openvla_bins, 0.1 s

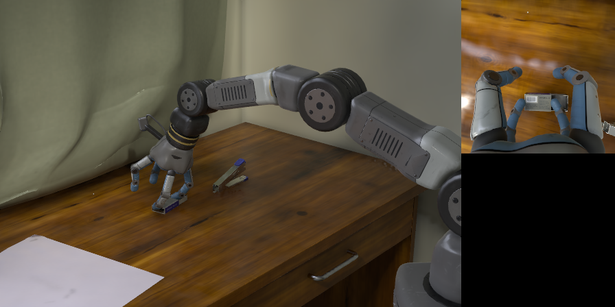R -148 74 1514, -41 77 49, 90 25 36, 68, tips 0 -41 123, 39 0 123, 0 40 123, -41 0 123. Camera 631, -1 -94 -35

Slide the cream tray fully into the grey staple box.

128 127 127 136 129 124 140 128 129 128 127 128 128 128 128 128 128 128 128
